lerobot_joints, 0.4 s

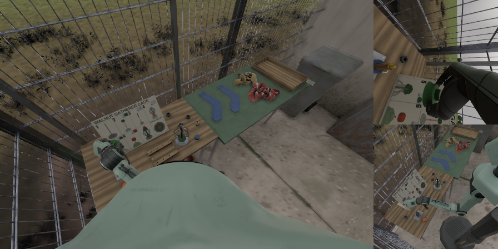R joints -49 1 116 -8 -61 -50, 485 381 212, 70 -8 -71, 12 99 1, 32, tips 20 22 148, 20 92 150, 8 54 76, -14 51 68. Torso joints 781. Base. Camera 101 -7 929, 55 -6 -83, -10 -99 0
{"j1.pos": -48.6, "j2.pos": 0.9, "j3.pos": 115.6, "j4.pos": -8.0, "j5.pos": -61.0, "j6.pos": -50.1, "grip.pos": 28, "thumb_x.pos": 19.7, "thumb_y.pos": 21.9, "thumb_z.pos": 148.5, "index_x.pos": 20.2, "index_y.pos": 92.2, "index_z.pos": 149.8, "middle_x.pos": 8.2, "middle_y.pos": 54.0, "middle_z.pos": 76.2, "ring_x.pos": -13.6, "ring_y.pos": 51.2, "ring_z.pos": 67.8, "t1.pos": 781.0, "forward.pos": 0.0, "left.pos": 0.0, "turn_left.pos": 0.0}

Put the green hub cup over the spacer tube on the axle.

{"j1.pos": -36.0, "j2.pos": -3.4, "j3.pos": 124.7, "j4.pos": 0.4, "j5.pos": -65.6, "j6.pos": -59.2, "grip.pos": 15, "thumb_x.pos": 21.7, "thumb_y.pos": 49.4, "thumb_z.pos": 142.1, "index_x.pos": 23.5, "index_y.pos": 64.1, "index_z.pos": 143.7, "middle_x.pos": 8.2, "middle_y.pos": 53.5, "middle_z.pos": 76.4, "ring_x.pos": -13.6, "ring_y.pos": 51.5, "ring_z.pos": 67.5, "t1.pos": 781.0, "forward.pos": 0.0, "left.pos": 0.0, "turn_left.pos": 0.0}
